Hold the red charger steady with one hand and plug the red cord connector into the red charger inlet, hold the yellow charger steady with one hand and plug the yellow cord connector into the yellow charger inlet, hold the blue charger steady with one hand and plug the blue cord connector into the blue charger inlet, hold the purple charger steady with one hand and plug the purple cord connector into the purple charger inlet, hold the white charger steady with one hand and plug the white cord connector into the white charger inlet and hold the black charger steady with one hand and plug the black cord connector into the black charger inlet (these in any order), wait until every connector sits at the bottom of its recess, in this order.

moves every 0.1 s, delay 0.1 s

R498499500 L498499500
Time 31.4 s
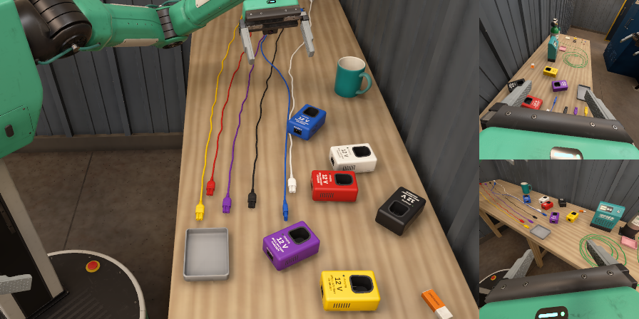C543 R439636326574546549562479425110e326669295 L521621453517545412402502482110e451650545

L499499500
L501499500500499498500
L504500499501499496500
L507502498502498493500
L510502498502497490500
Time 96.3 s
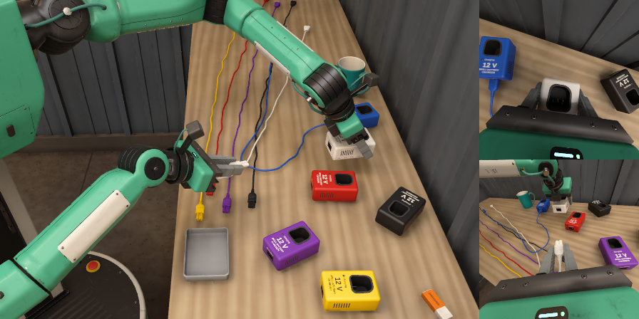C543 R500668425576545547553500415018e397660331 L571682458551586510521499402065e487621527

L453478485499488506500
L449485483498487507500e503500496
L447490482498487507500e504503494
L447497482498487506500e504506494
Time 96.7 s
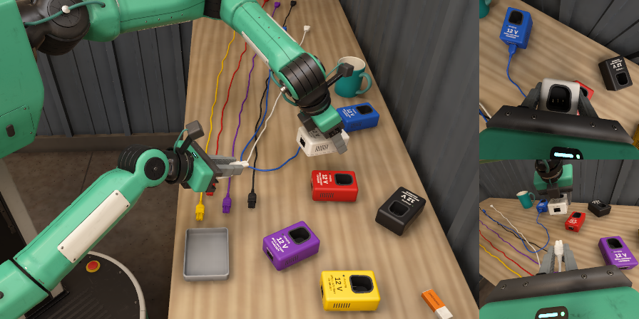C543 R500668425576545547553500415018e397660331 L550675451540590516538499408065e487620526

L449505482497487506500
L455508482497490505500
L461507483498493504500
L472503487499496503500
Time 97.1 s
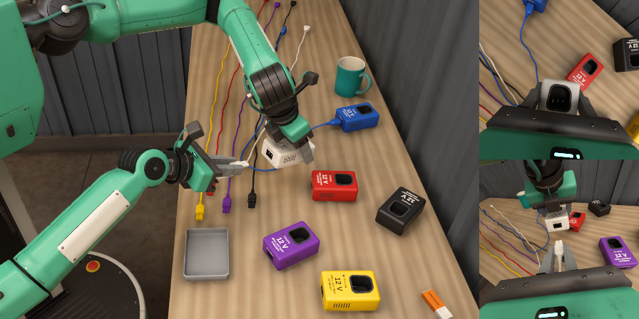C543 R500668425576545547553500415018e397660331 L530678444532593518552499415065e489624524

L483498492500498501500
L491497496
hold
hold
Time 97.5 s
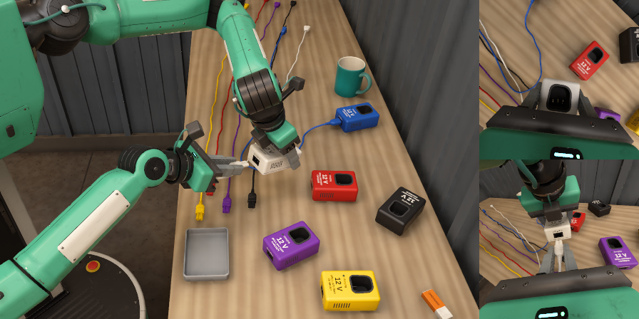C543 R500668425576545547553500415018e397660331 L526678442531593519553500415065e489625522

hold
R503498502
R507498505500499499500
R508498506
R507499505
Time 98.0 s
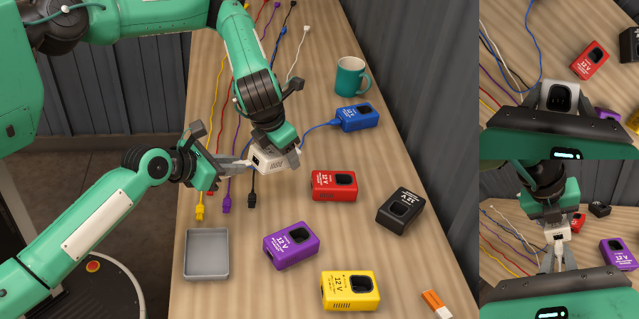C543 R502668426576545548554499416018e399659333 L526678442531593519553500415065e489625522

R505500504
R503502502
R501503502
R501503502 L498498499
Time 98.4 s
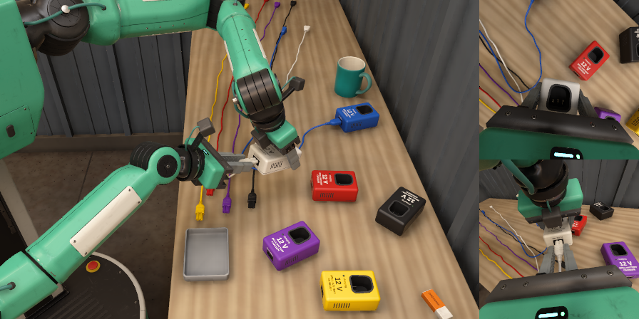C543 R505668428576545548554500416018e400659335 L526678442531593519553500415065e489625522

R502501502
R502500502
R503499503
R503499503
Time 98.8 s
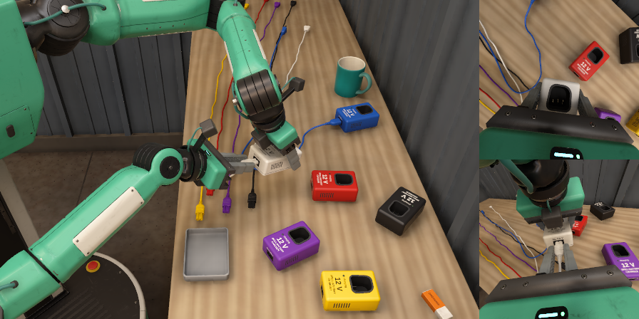C543 R506669429576545548554500416018e401659336 L527678442531593519554500416065e489625522

hold
hold
hold
R501499501
R503499502
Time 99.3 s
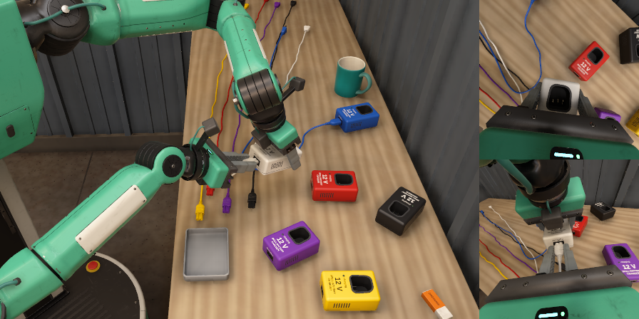C543 R507669429575545548554500416018e401659337 L527678442531593519554500416065e489625522

R505500504
R507501506
R508501507
R509501507
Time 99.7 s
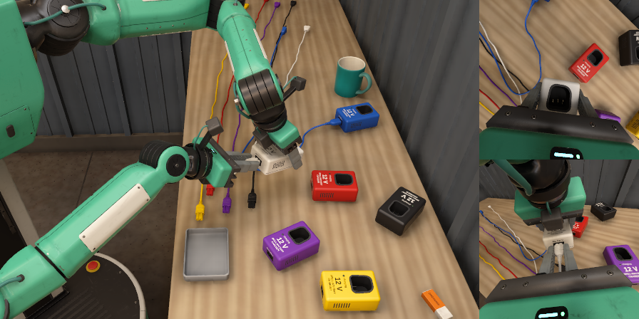C543 R509670430575545548554499416018e402658338 L527678442531593520554500416065e489625522

R508501506
R507501506
hold
hold
R504500504
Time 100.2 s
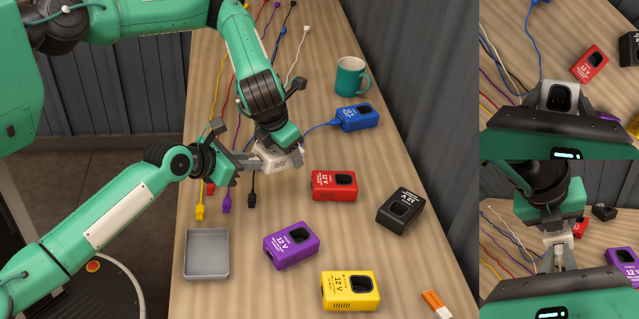C543 R510670431575545548554499416018e403658339 L528678443532593520554500416065e489625522

R501499502
R497498499
R494497497e498499496
R494497497e498499496
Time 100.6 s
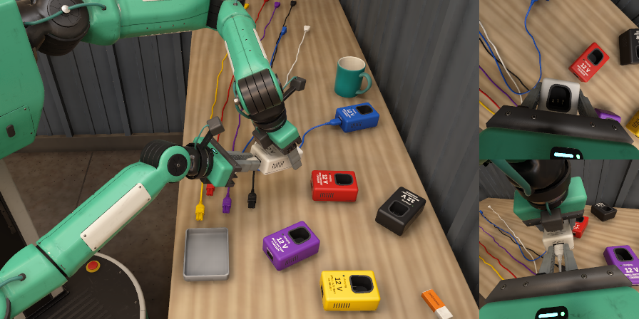C543 R508669430575545548554499416018e402658338 L526678442531593519553500415065e489625522

R494498498e499500497
R495498499
hold
R497498499
hold
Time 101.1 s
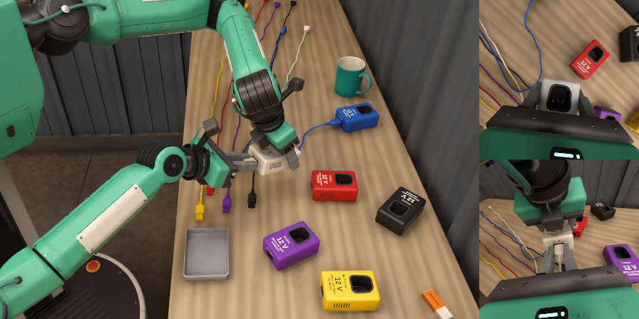C543 R507669429576545548554499416018e401659337 L526678441530593519553500415065e489625522

R497498499500500500522
hold
hold
R498499499
hold
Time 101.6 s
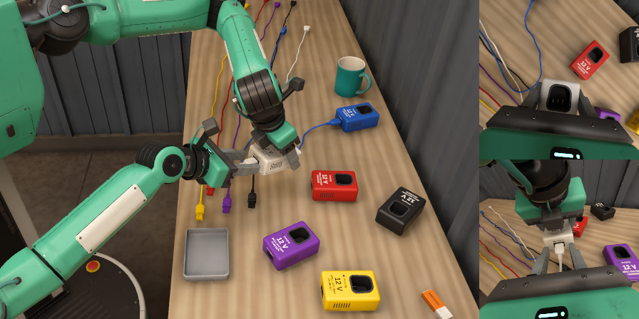C543 R507669429576545548554500416040e401659336 L526678442531593519553500415065e489625522

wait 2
R497494499
R495489498 L499498501
R492483496 L503499504
R490478495 L508501508500502500500
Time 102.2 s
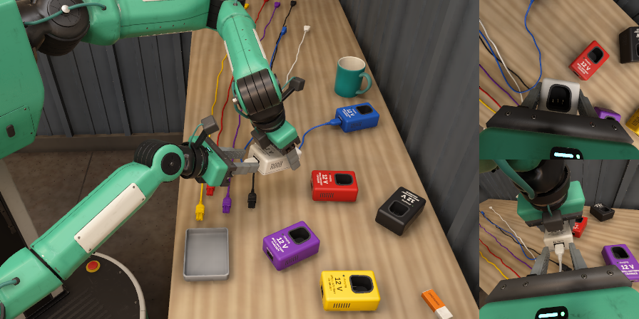C543 R506666428576545548553499416040e401657335 L526678442531593519553500415065e489625523

R492481496 L513502515500505500500
R494487498 L515502523500509499500
R496493499 L513501529500514498500
L510501532501518498500
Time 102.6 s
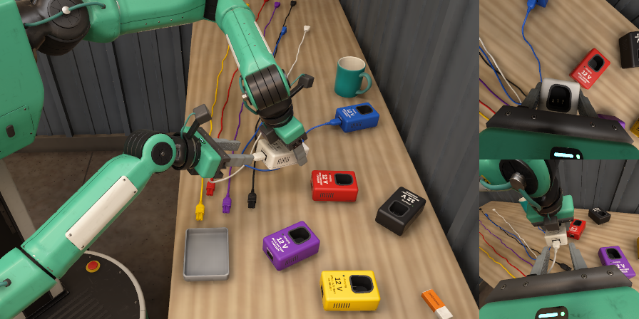C543 R503659427576545548554500416040e401655332 L533680450533593516545500410065e484616531

R498498500 L509500532501519498500
L508500532500519498500
L509500532500519497500
L509500532500519497500
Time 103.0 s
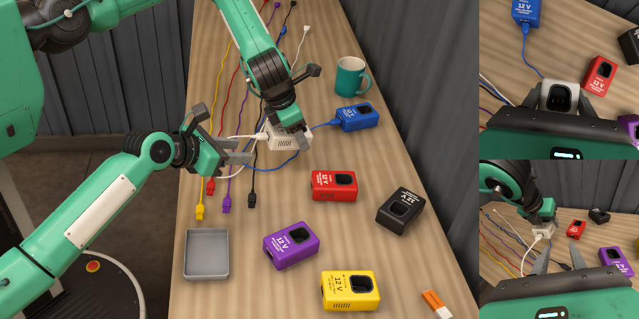C543 R503659427576545548554500416040e401655332 L538681464540592506517500401065e475596540

L508501532500518498500
L508501532500519498500
L508501532500519498500
L507501531500519498500
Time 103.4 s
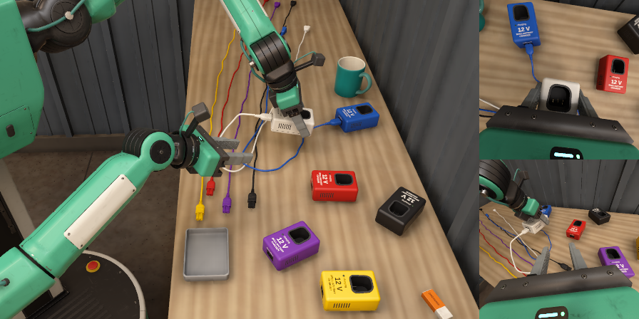C543 R503659427576545548554500416040e401655332 L542682478543590494488500401065e466582543

L508500531499519497500
L507500531499519498500e490486502
L507500531499518498500e492496504
L507500528499517498500e490508510
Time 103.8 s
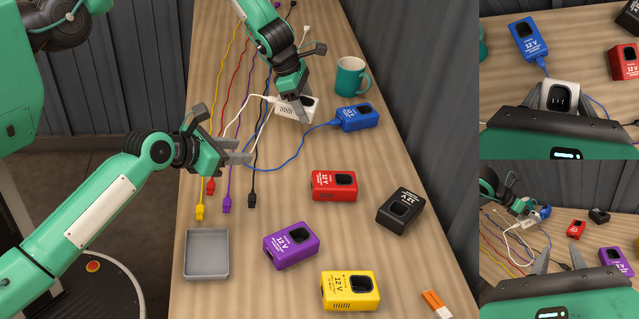C543 R503659427576545548554500416040e401655332 L546683492543588481460499408065e461575544

L506500528500517498500e487519515
L505501528499517498500
L506501528499518498500
L507500529499519498500
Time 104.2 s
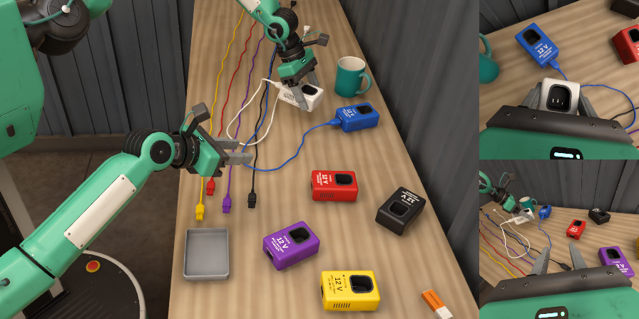C543 R503659427576545548554500416040e401655332 L550684505539586469439499421065e455585551

L506501530498519498500
L505503529498518498500
L504509523499515498500
L503517517500511499500
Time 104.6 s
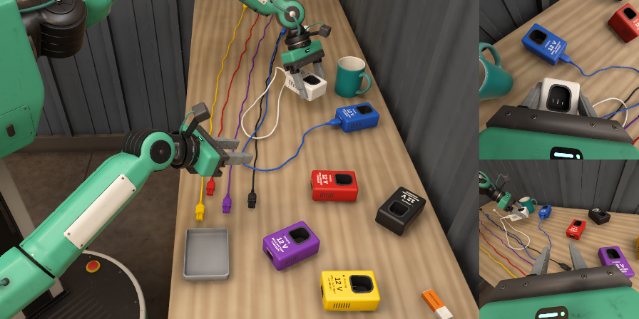C543 R503659427576545548554499416040e401655332 L553686518532584457420499440065e454595554

L501523509500506499500
L499524503
L498519501
L498511501
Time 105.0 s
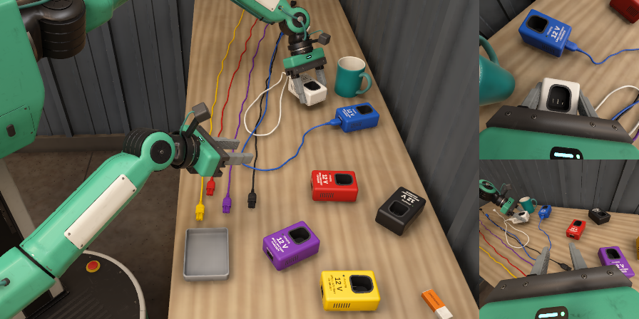C543 R503659427576545548554500416040e401655332 L554696521529584454415500447065e459600552

L498504500
hold
L498500499500501500525
hold
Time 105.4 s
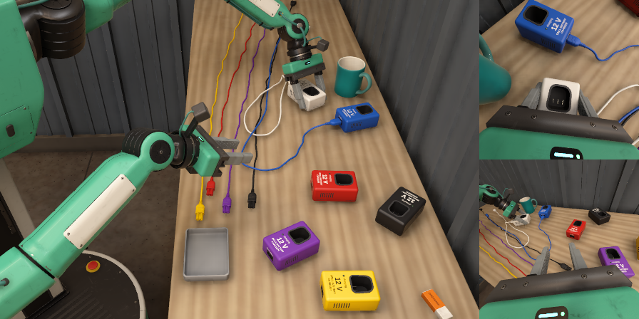C543 R503659427576545548554499416040e401655332 L554698522530584454416501446065e459601551

L499500500
L499499500
hold
hold
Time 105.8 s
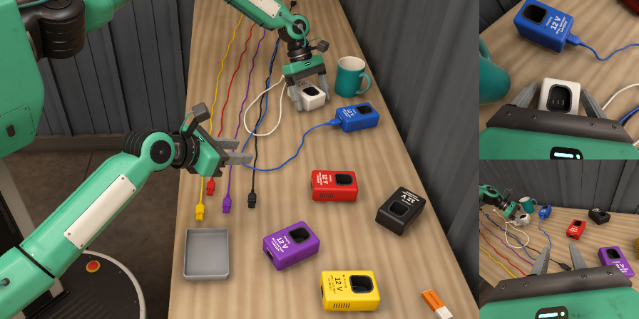C543 R503659427576545548554500416040e401655332 L554699522529584454415500447090e459601551

hold
R494499494 L497493503
R488498486 L494485507
R479497476e485500476 L490476512
R472497469e479500469 L487470514e482493509
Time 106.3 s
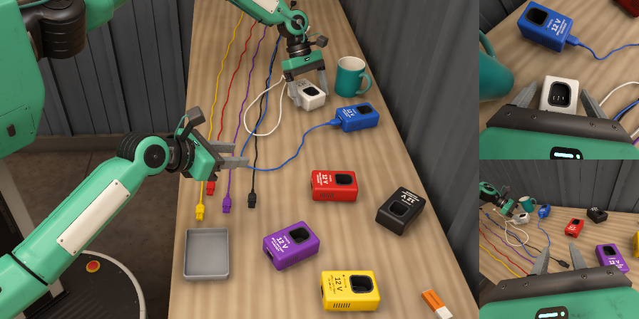C543 R499659421576545548553499415040e397656326 L552694525529584454415500447090e455598553

R469498463e474501466 L484471506501501501500
R468498462500500501500e471500465 L482477494502503502500
R467498460e468498464 L479488478504505503500
R468498461e466496465 L477497464505507503460
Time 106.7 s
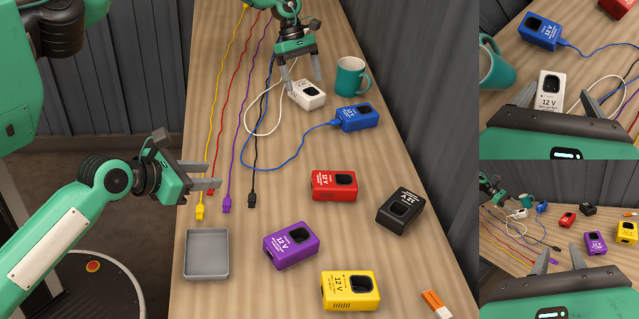C543 R485658405576545547553500415040e384656310 L544684522525586456413500450090e448593556

R467497460e463495466 L475501455506508503460
R467497461e462493468 L474502454506507503460
R468498462500500500500e461491470 L474503453506507503460
R471497466e463490474 L475502454506508502500
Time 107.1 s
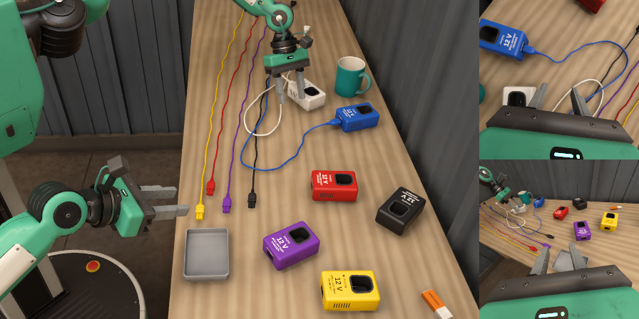C543 R471657387576545547553500415040e366654296 L534686502516591462408500461027e451587554

R478497474e472491482 L475503454507508502500
R485498484e482493488 L475503453507508503500
R493499493 L476503454506507503500
L475503454506507502500
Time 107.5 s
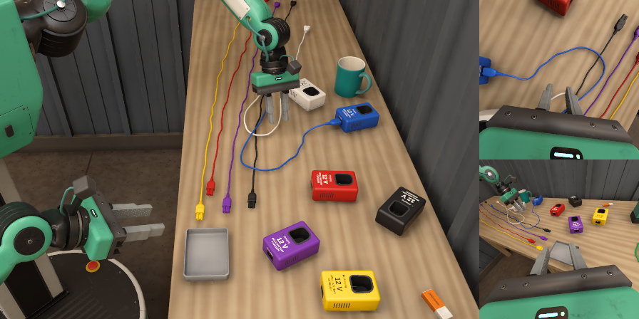C543 R465657379576545547553500415040e357651290 L523687482509595470404500472026e458586549

R499499500 L475502454507508501500
L475502454507508501500
L475502454507508501500
L476502454507507501500
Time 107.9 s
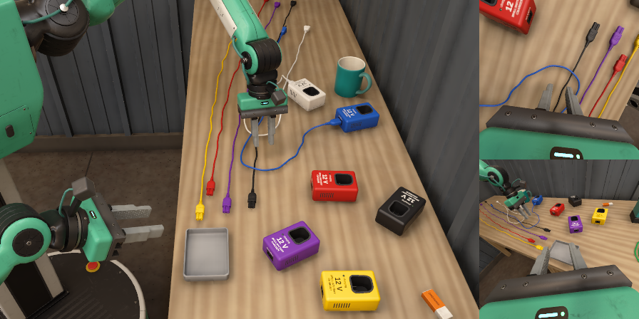C543 R465657379576545547553500415040e357651290 L513689461504598480401500484026e469593544

L476502454507507501500
L475502453507508501500
L476502453507508501500
L477502455507507500500
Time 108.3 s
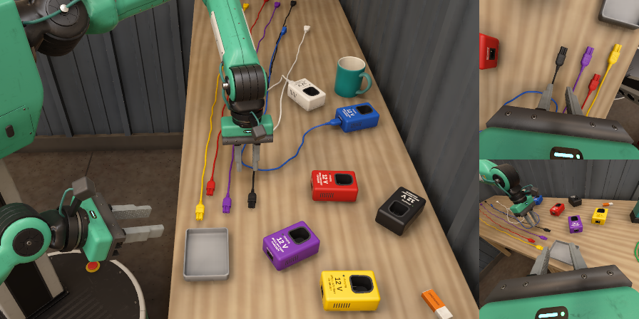C543 R465657379576545547553500415040e357651290 L503690441500600490400500495026e482611534

L476502456506507500500e529542459
L479501460506507500500
L484500469505505500500
L488501480503503500500
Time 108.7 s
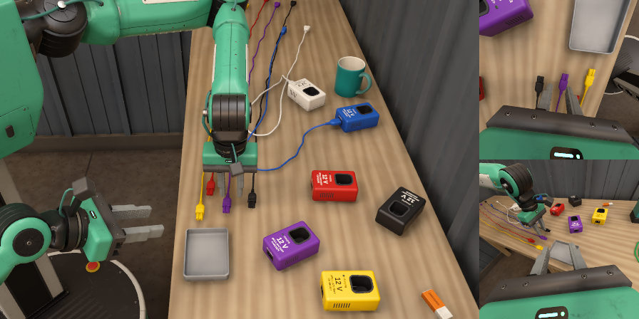C543 R465657379576545547553500415040e357651290 L494691423500600499400500504026e493627517

L494500491
hold
hold
hold
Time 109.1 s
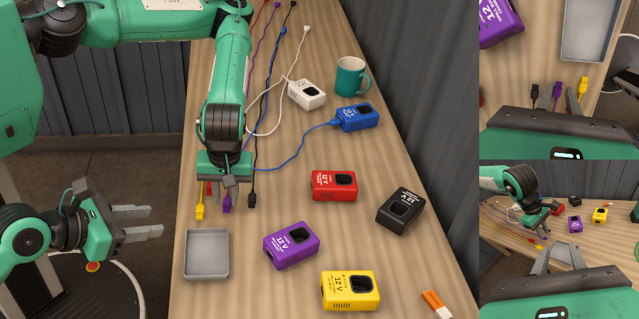C543 R465657379576545547553500415040e357651290 L493692421500600500400500505026e494629514

L498503500
L498507501
L499512502
L499515502
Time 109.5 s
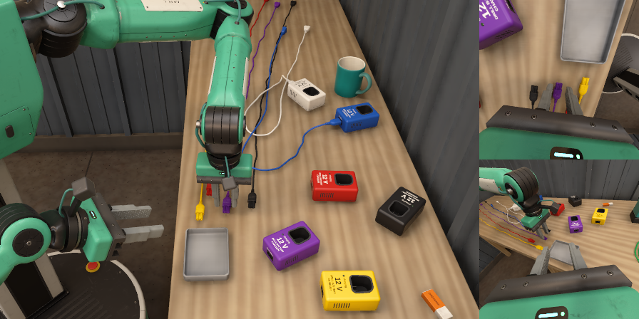C543 R465657379576545547553500415040e357651290 L493695421500600500400500505026e493630514

L498514501
L498512500
L499508500500500499500
L499504500
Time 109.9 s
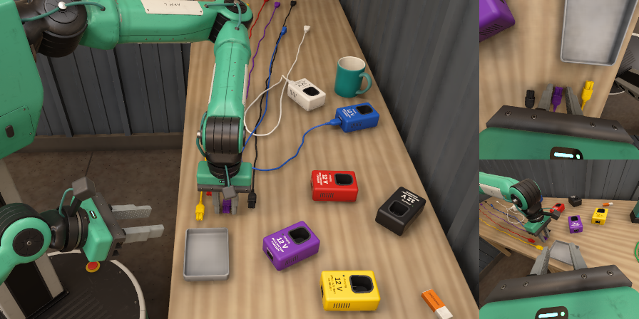C543 R465657379576545547553500415040e357651290 L493701422500600500400500505026e493632514

hold
L499500500500500500474
hold
L499500500
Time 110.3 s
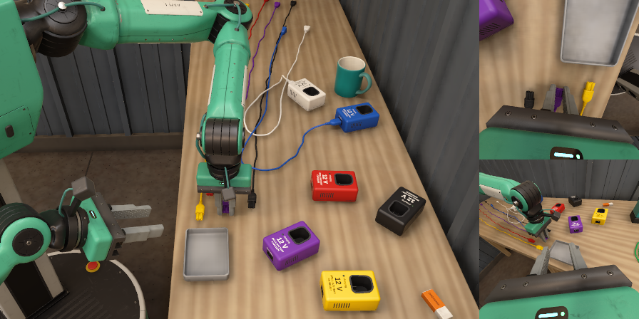C543 R465657379576545547553500415040e357651290 L493701422500600500400500506015e493632514

hold
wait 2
L499495500
L499488500
L499479500500499500500
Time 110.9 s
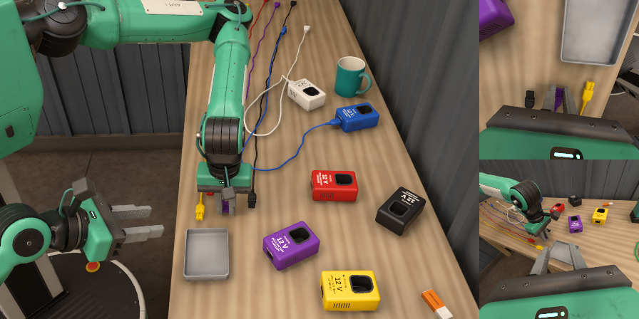C543 R465657379576545547553500415040e357651290 L493699422500600500400500505015e493631514

L500474500500497500500
L501478500501493500500
L502484498501489500500
L503490498502485500500
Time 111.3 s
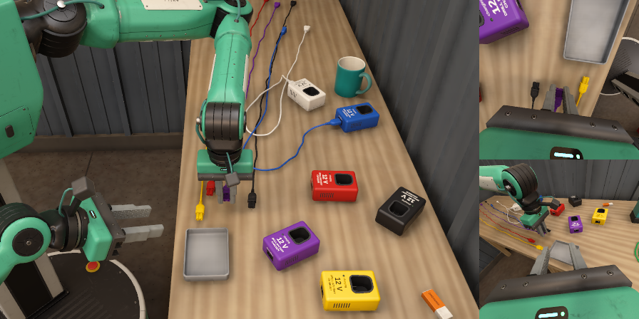C543 R465657379576545547553500415040e357651290 L494690421500600501400500495015e494629514

L504494498502482500500
L504496498502481500500
L504496498502481500500
L504496498502481500500
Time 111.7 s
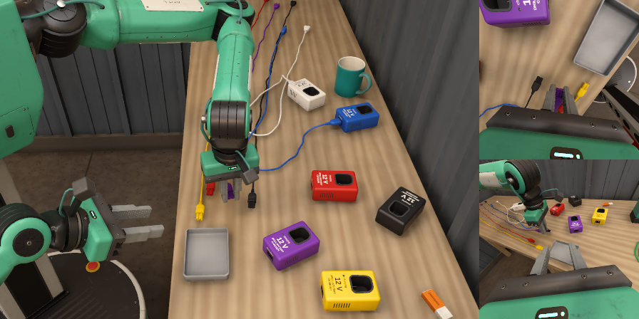C543 R465657379576545547553500415040e357651290 L496688421499600504405500467015e495630511

L503496498501482500500
L504496498501482501500
L504497498502481501500
L504497498502481501500e503500494
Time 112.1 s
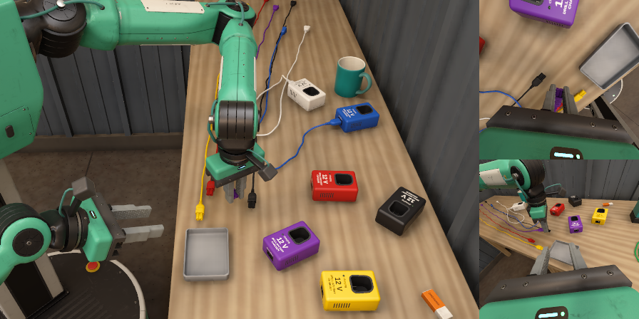C543 R465657379576545547553500415040e357651290 L498687420496600506419500442015e495631510

L503496498501481501500
R502501503 L503496497501481501500
R507503507 L503496497501481501500
R514505512 L504496498501481501500
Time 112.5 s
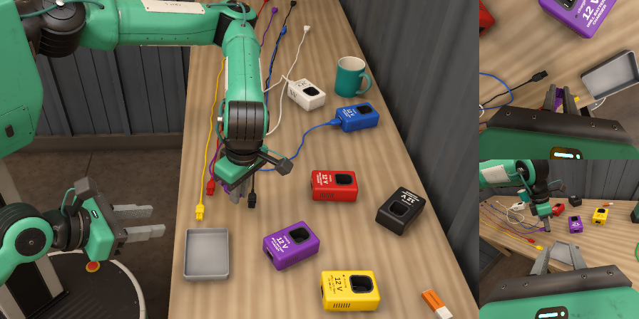C543 R466658380576545547553500415040e359652291 L500686419493600506438500421015e496631508

R520507516 L504496498501481501500
R523508519 L504496498501482501500
R523508520e526506518 L504496497501481502500
R523509520e526504519 L503496497500481502500
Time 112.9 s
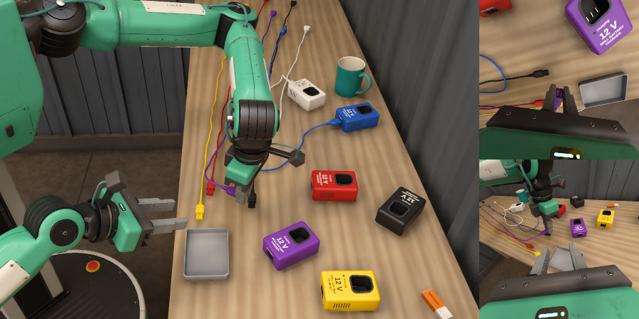C543 R477662389575545547553500415040e370655299 L502685418488599505464500407015e496632507

R523508519e524505520 L503496497500482501500
R524508520e524505521 L503496498501481501500
R524508520e523504521 L503496497500481502500
R524509520e523504523 L504495497500481502500
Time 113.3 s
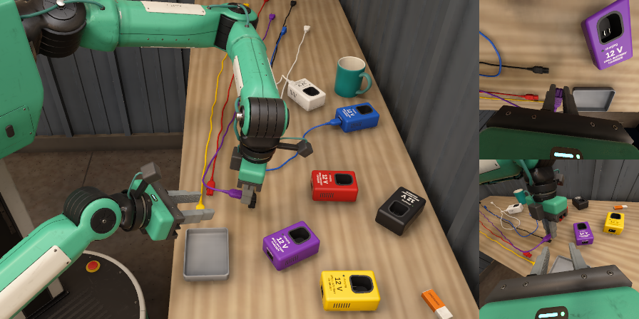C543 R488666397575545547553500415040e380657308 L504684416485599501492500400015e496632507

R523509520e522503523 L504495497500481502500
R522508519e520502522 L504496496500482501500
R521506518e519501521 L504496496500481501500
R516505513e514500517 L504496497499481502500
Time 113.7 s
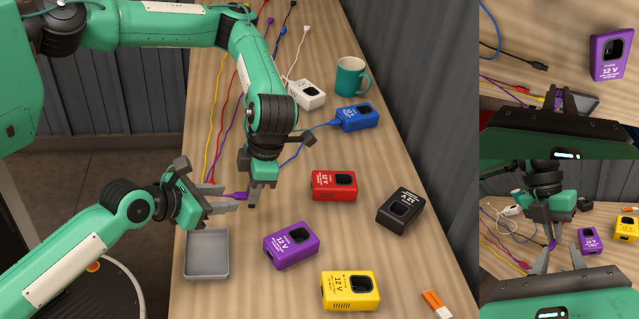C543 R499670406575545548553500415040e389658317 L507682415483598497520500402015e496632507

R510503508e509500511 L504496497499481502500
R503500504e505500506 L503496497499482501500
Re502500502 L502497497500484501500
L502497497500488501500
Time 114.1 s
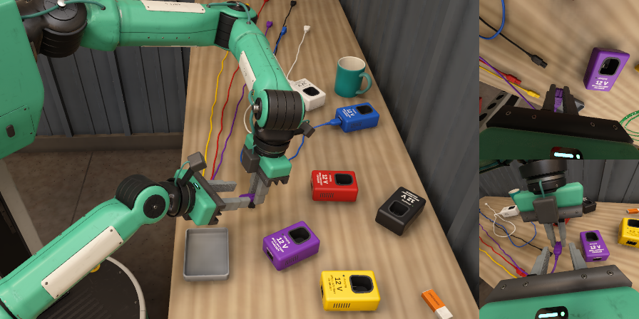C543 R502671408575545547553500415040e391659320 L509681414482598491546500411015e496631509

L501498498499492501500
L500498499499496500500
R499499500
hold
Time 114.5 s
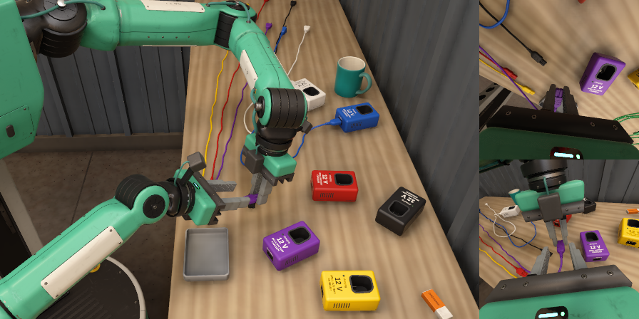C543 R502671408576545547553500415040e391659320 L510681413482598489553500415015e496631509

hold
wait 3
R500501501500501500500
R502504502
R505507504501501499500
